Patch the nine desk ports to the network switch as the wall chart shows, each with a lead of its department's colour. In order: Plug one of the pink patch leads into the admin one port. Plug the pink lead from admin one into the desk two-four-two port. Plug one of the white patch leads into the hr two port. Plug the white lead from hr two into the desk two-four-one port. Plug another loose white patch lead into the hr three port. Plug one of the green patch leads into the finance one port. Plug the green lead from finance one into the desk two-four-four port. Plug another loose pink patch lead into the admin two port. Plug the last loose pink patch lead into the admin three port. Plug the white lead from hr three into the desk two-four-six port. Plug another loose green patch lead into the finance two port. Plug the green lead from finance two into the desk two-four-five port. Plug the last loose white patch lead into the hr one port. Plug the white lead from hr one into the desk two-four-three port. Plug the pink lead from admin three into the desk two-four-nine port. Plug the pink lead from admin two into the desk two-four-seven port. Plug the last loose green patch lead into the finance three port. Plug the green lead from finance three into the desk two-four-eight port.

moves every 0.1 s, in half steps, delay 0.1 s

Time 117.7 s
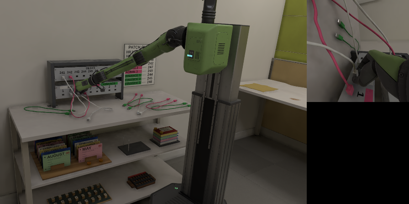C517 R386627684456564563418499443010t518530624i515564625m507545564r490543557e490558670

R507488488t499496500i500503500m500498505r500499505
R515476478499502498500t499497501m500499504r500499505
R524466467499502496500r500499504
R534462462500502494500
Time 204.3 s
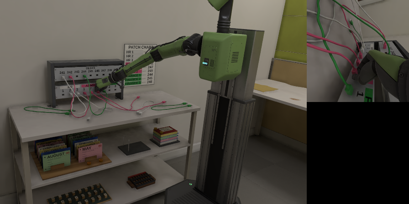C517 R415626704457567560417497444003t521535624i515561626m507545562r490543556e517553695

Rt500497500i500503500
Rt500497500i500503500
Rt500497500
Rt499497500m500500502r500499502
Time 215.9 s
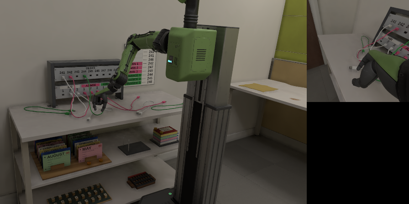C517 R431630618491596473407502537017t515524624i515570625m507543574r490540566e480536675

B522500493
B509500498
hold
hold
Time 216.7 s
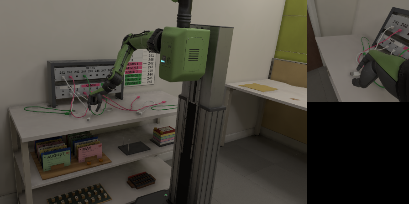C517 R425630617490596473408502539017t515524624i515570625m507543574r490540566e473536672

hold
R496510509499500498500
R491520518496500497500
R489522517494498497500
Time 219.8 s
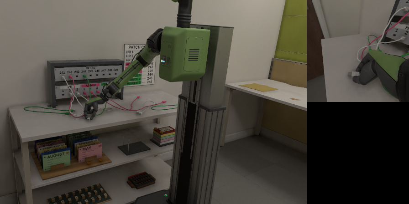C517 R418646622489588453403501524005t515532625i516562626m507543574r490540567e495560673

Rt501516495i502484495m500500499r500500498
Rt503530488i505471487m500500497r500500497
Rt504538481i507463480r500500497
Rm500500497r500500497
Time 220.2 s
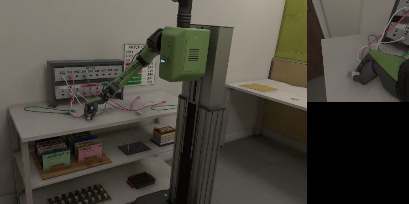C517 R418646622489588453403501524002t515535625i516559626m507543572r490540564e495560673

Rt505536482m500500497r500500497
R502492499502502499500t505536482m500500497r500500497
R503482501506502495500m500500497r500500497
R506470499509504491500
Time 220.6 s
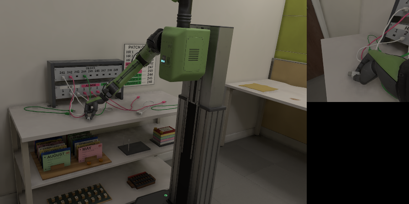C517 R418645622490588454403502525001t515535624i516559626m507544568r490540561e494559673

R512466494512506489500m500500497r500501497
R514468488512506489500
R516474487509504491500m500500497r500501498
R512484489506502495500
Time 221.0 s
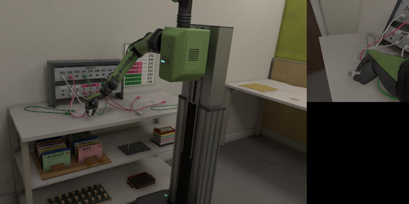C517 R421638620495592462405507529001t515535624i516559626m507544565r490541557e481543674

R506492495m500501498r500501499
hold
R500500500
hold
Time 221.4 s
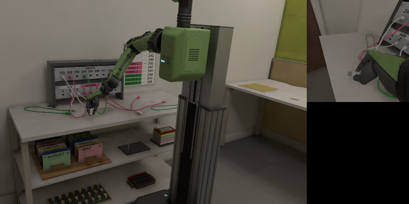C517 R422637620496593463405507529002t515535624i516559626m507545563r490542556e479541674

hold
R508498503508500498500
R515498508515498499500
R522496511521498498500
R524496512523500497500
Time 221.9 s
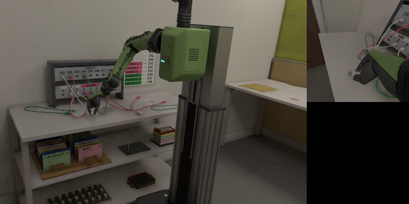C517 R424637621497595470405506529002t515535624i516559626m507545563r490542556e478539674

R524494512521500498500
R521496509517498498500
hold
hold
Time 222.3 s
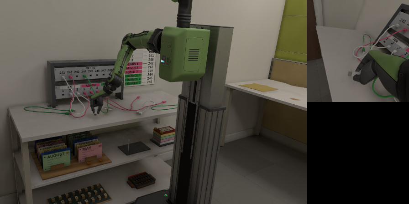C517 R428636624499599483404503529002t515535624i516559626m507545563r490542556e473535672

hold
hold
hold
hold
R500496500
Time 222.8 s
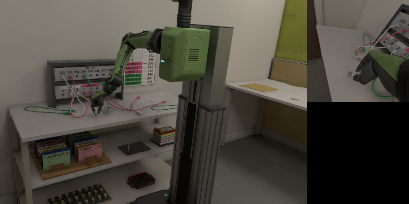C517 R428636624499599483404504529002t515535624i516559626m507545563r490542556e472534671

R500486500e505490502
R500472500501500502500e505476502
R502456499e495460498
R503446501e485444492
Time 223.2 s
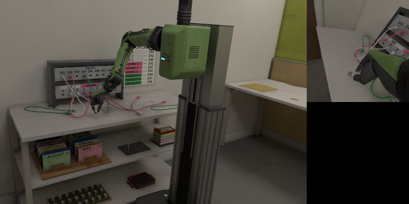C517 R428632624498599484404503529002t515535624i516559626m507545563r490542556e472532672

R501440502500500500500e482440491
R501446502e491448496
R502450504e499454498
R502450504e500456500
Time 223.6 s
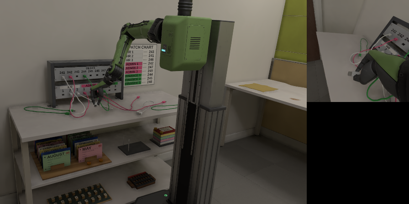C517 R428621624498599485405503530002t515535624i516559626m507545563r490542556e470520670

R502450504e500454500
R501450502e500456500
R501448502e499454498
R501452502e503456501
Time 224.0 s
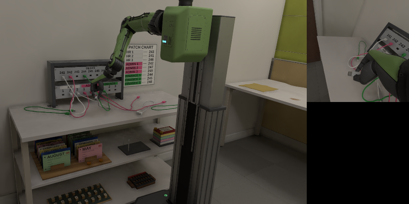C517 R428610624498599485405503530002t515535624i516559626m507545563r490542556e470508671

R502462504e521470509
R502478504e519486510
hold
hold
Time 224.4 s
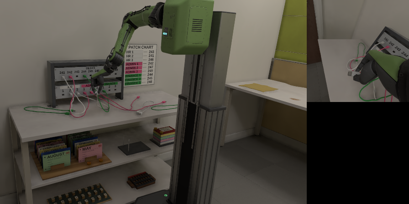C517 R429605624498599484404503529002t515535624i516559626m507545563r490542556e473503672

hold
hold
hold
B500500495
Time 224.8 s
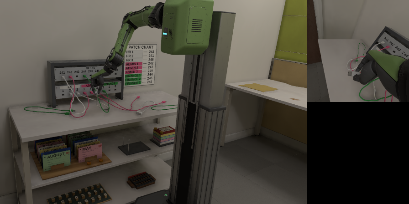C517 R428605624498599484404503529002t515535624i516559626m507545563r490542556e473504672

R500500500 B500500481
B500500462
R501500502 B500500448
B500500445
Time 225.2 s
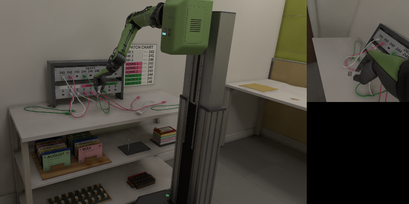C517 R434605635497599484408503538002t515535624i516559626m507545563r490542556e483504678

B500500452
B500500468
hold
hold
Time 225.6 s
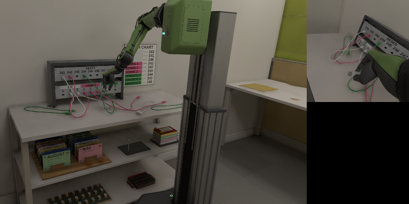C517 R442605647495599484412503547002t515535624i516559626m507545563r490542556e495504685

hold
hold
hold
hold
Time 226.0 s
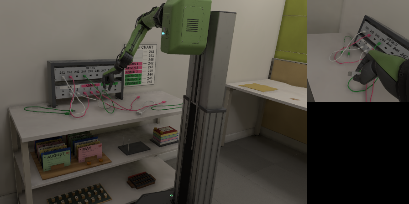C517 R441605646495599484412503547002t515535624i516559626m507545563r490542556e494504685

hold
R496498508501510504500
R492494519499522508500
R490492529499532511500
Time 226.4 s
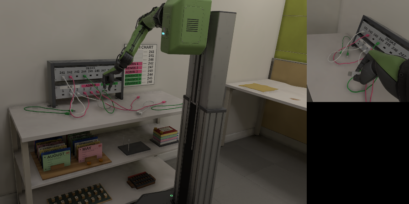C517 R440605647493599485414501551002t515535624i516559626m507545563r490542556e495505685

R489492534500540516500
R487492538499546518500
R487490541498550520500
R485488542498552520500
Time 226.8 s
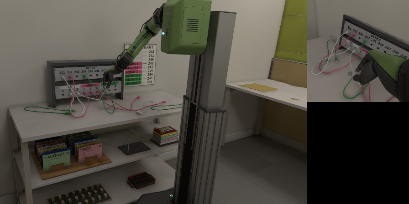C517 R438603655478597488433493574002t515535624i516559626m507545563r490542556e504513685

R487490541498552520500
R486490540499552518500
R486490540499552518500
R486490537498554517500
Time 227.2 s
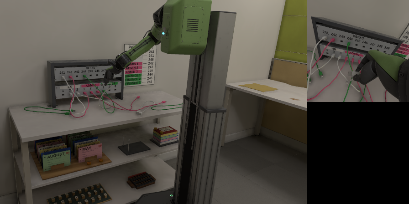C517 R434601665461592500472488595002t515535624i516559626m507545563r490542556e512528682

R487490536498554517500
R487490536500554516500
R486490537500554513500
R486492534500554513500
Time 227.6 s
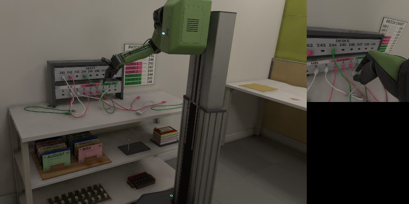C517 R431600672454588514507488599002t515535624i516559626m507545563r490542556e512538677

R486492534499554511500
R486492534500554510500
R483490534500554510500
R480490536500554510500
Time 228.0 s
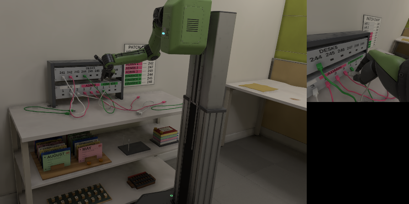C517 R428598680456584532546491588002t515535624i516559626m507545563r490542556e506548669

R480490539499554508500
R478490540499554508500
R478490543499554508500
R478492543497550502500
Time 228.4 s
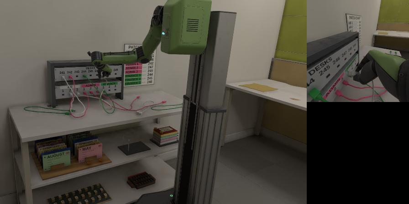C517 R424596689467582547577495563002t515535624i516559626m507545563r490542556e493552661

R478494540491542495500
R481496531487530490500
R485500522484518490500
R488500514487510493500
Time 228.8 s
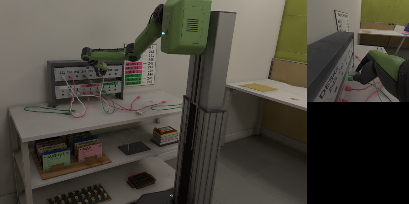C517 R420596696483587547591496540002t515535624i516559626m507545563r490542556e478549654

R492500509491506495500
hold
hold
R500500500500500500500
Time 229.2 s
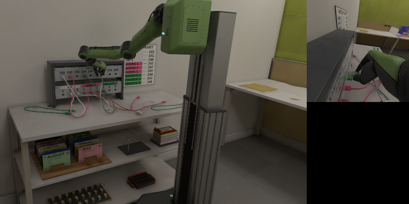C517 R419596698488590542593495537002t515535624i516559626m507545563r490542556e471546651

hold
hold
R502498499
hold
hold
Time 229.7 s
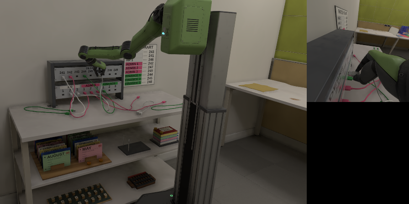C517 R419596697488590542593495537002t515535624i516559626m507545563r490542556e471546651

hold
R498502507501498502500
R497506512502498503500
R497504512500498503500
R495500509
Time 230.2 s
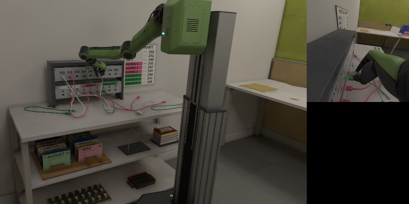C517 R418597699486589543593496538002t515535624i516559626m507545563r490542556e471545652

R493498508
R495498509500498503500
R493498508
R495500507
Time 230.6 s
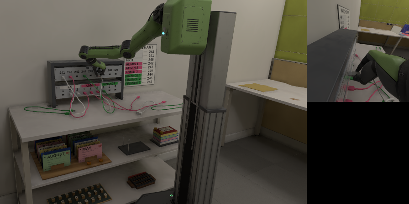C517 R417597701485589542592497539002t514535624i516559626m507545563r490542556e470545652

R495500507498500501500
hold
hold
hold
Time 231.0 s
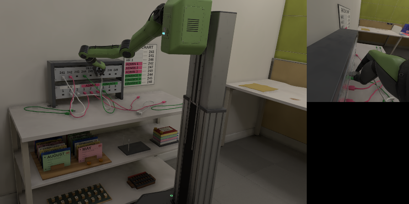C517 R417596701485590541592498539002t514536624i516560626m507545563r490542556e470544652

hold
R493500511498498501500
R488500514498496504500
R485500517498496504500
R482502519498496504500
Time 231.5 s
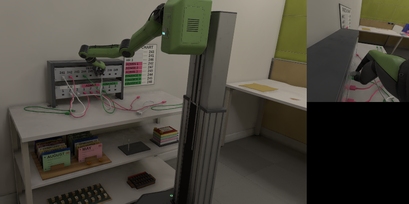C517 R416596702483590540592499540001t512536624i516560626m507545563r490542556e469543652

R482502522497494505500
R479504522499494506500t512533484r500501499
R481504518t512532484
hold
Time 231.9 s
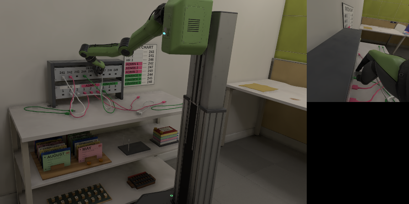C517 R414596704481590539591502542000t505540622i516562626m507545563r490543556e467542652

R487506516500498503500
hold
hold
R495502507503498500500
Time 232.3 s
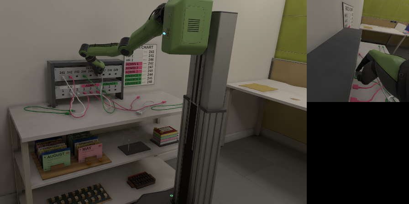C517 R414596705481590538591502541000t504541621i516563626m507545563r490543555e467541652

R498500501503500498500
R498500501
hold
hold
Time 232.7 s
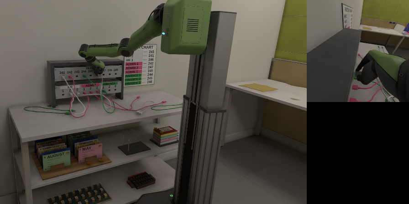C517 R414596704482590539591500541000t505540622i516562626m507545563r490543555e468542652

hold
R498500501500500500500
hold
hold
R498500501
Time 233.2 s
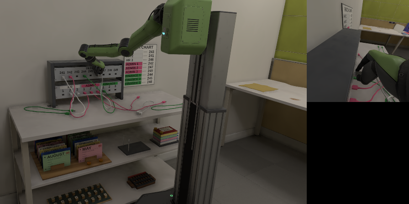C517 R414596704482590539592500540000t505540622i518562626m507545563r490543555e468542652

Rt507519492i503475490
Rt501503499i500496499
Rt500499500i499501500
Rt500498500i499502500
Rt501497500i500503499
Rt503492500i500504499m500500502r500499502
Rt507491502i499503499m500499506r500499505
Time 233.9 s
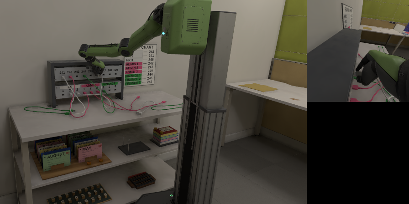C517 R414596704482590539591501541003t505537622i516565626m507545563r490543555e468542652

Rt507493502i499500500r500499506
Rt506497502i499498500m499500506r500499505
Rm500500502r500499505
Rt502500501m500500502r500499504
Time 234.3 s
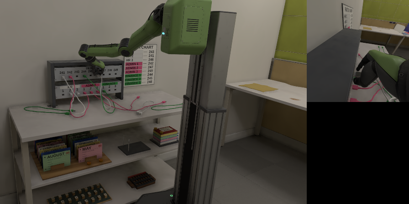C517 R414596704482590539591501541012t512529624i515567626m507544569r490542561e468542652

Rt503500500m500500502r500499503
Ri500499500
Rt504499500m500500502
R502500499m500500502
R508502491502502499500m500500502
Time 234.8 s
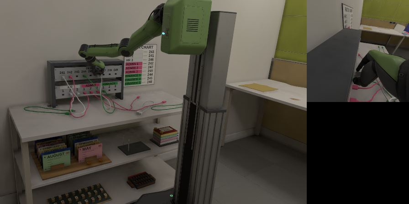C517 R414596704482590539591500541011t513529624i515566626m507543573r490540566e468542652

R517504479505504496500
R523506471506504495500
R525506467506504495500t499500500
R518504478
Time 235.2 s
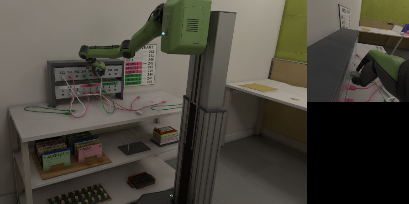C517 R417597701485589542592497539011t517528624i515566626m507543574r490540566e471545652

hold
Rt499500500
hold
Rt500502500i500497500
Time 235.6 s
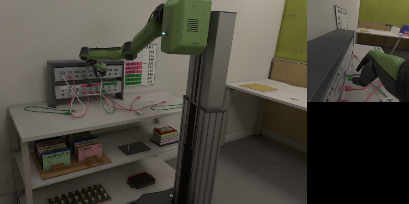C517 R419597698487589544592495538011t515528624i515566626m507543574r490540566e473547652

R500500497t500505500i500494500
Ri500494500
R500500497t500504500i501494500
Rt500504500i501494500
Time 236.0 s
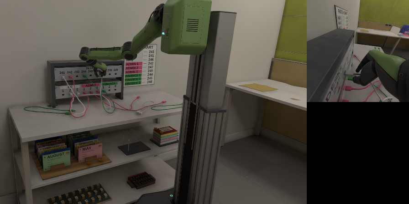C517 R419597698486589544592495538005t515532624i515561626m507543574r490540566e473547652

Rt500504500i501494500
Rt500504500i501494499
hold
Rt500506498i501492497
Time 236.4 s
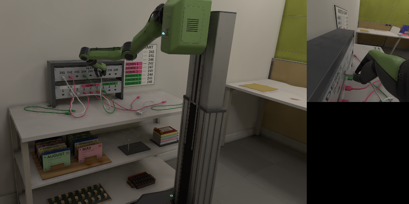C517 R419597698486589544592495538000t515535625i516555626m507543574r490540566e473547652

Rt501513496i502486495m500500497r500500497
R497498502t501518493i503481492
R495498507498500501500m500500497r500500497
R492498512498498501500m500500497r500500497
R488498514i502481492m500500497
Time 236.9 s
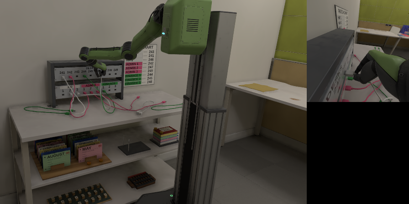C517 R419597698487589543592496538000t515538624i518554626m507544571r490540563e472546651

R487498516498498504500m500500497r500500497
R487500518m500500497r500501497
R488500517500498503500
Rm500500497r500501498
